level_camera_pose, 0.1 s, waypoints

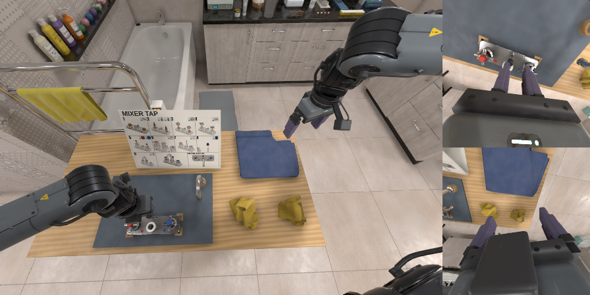R 255 433 310, 0 100 0, 94 0 35, 94. L -264 627 90, 0 100 1, 98 0 20, 28. Base. Camera 1637, 0 87 49, 100 0 0
R564608328500600500594500535094 L434657273500600501598500520028 B500500500

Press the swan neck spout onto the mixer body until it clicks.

L457648291500600500599500511048
